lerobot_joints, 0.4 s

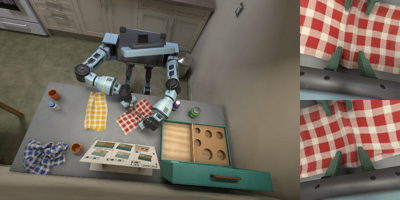R joints 138 27 -98 109 -101 63 44, 551 -19 17, 34 30 -89, 67 -74 0, 37. L joints 140 5 -122 43 -33 88 -109, 630 59 17, -33 -31 -89, -68 73 0, 37. Torso joints 226. Base. Camera 973 3 1111, -44 10 -90, -6 99 13
{"right_j1.pos": 137.8, "right_j2.pos": 27.4, "right_j3.pos": -98.3, "right_j4.pos": 109.0, "right_j5.pos": -101.3, "right_j6.pos": 63.2, "right_j7.pos": 43.7, "right_grip.pos": 34, "left_j1.pos": 140.5, "left_j2.pos": 5.3, "left_j3.pos": -121.7, "left_j4.pos": 42.6, "left_j5.pos": -32.8, "left_j6.pos": 88.3, "left_j7.pos": -108.9, "left_grip.pos": 34, "t1.pos": 225.7, "forward.pos": 0.0, "left.pos": 0.0, "turn_left.pos": 0.0}

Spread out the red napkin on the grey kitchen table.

{"right_j1.pos": 137.7, "right_j2.pos": 27.4, "right_j3.pos": -98.4, "right_j4.pos": 108.9, "right_j5.pos": -101.3, "right_j6.pos": 63.2, "right_j7.pos": 43.6, "right_grip.pos": 34, "left_j1.pos": 140.2, "left_j2.pos": 5.1, "left_j3.pos": -121.9, "left_j4.pos": 42.3, "left_j5.pos": -32.9, "left_j6.pos": 88.6, "left_j7.pos": -109.0, "left_grip.pos": 34, "t1.pos": 225.5, "forward.pos": 0.0, "left.pos": -0.2, "turn_left.pos": 0.0}
